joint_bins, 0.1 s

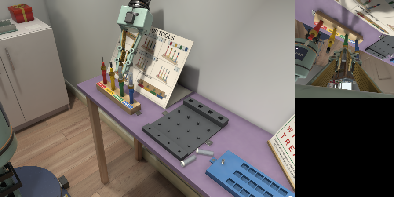R joints 13 44 106 -24 65 -20, 575 -255 158, -57 -25 -78, 41 -91 0, 16. Torso joints 146. Camera 74 -961 637, 54 59 -59, 74 -67 1

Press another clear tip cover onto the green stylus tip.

128 128 128 128 128 128 0 128
